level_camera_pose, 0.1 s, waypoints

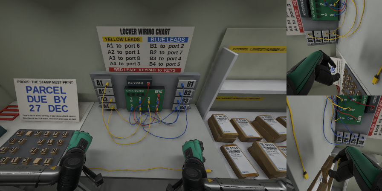R 244 503 219, 77 61 20, -26 0 97, 13, tips 15 27 124, 15 66 125, 7 44 74, -10 40 67, -22 39 60. L -294 480 249, -73 64 26, -29 5 -95, 10, tips 15 -29 125, 15 -65 125, 7 -44 74, -10 -40 66, -21 -40 59. Base. Head 0 36. Camera 609, 0 63 78, 100 0 0
R561626305577561520474500597013t500500500i500500500m500500500r500500500l500500500 L427620312427564526471505405010t500500500i500500500m500500500r500500500l500500500 B500500500 E500500

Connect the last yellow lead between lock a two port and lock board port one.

R567627301578562513484498599013r500501501 L425624307425563518481505402010l500500499 E505500
